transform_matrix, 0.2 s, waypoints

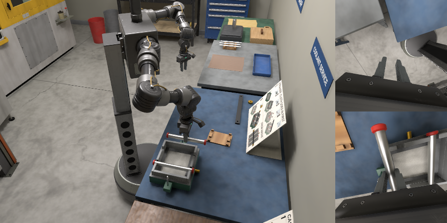R 182 -541 998, 1 0 -100, -53 -85 0, 21. L 402 215 982, 0 0 -100, -89 -45 0, 26. Base. Camera -134 -1474 1954, 18 77 -62, 97 -25 -3
right matrix: 0.850 -0.527 0.012 0.182 -0.527 -0.850 -0.003 -0.541 0.011 -0.004 -1.000 0.998; gripper: 0.021
left matrix: 0.451 -0.892 -0.002 0.402 -0.892 -0.451 0.005 0.215 -0.005 0.000 -1.000 0.982; gripper: 0.026
base: 0.000 0.000 0.000

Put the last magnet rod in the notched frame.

right matrix: 0.854 -0.520 0.006 0.139 -0.520 -0.854 -0.007 -0.559 0.009 0.003 -1.000 0.977; gripper: 0.000
left matrix: 0.451 -0.892 -0.002 0.402 -0.892 -0.451 0.004 0.216 -0.005 0.000 -1.000 0.982
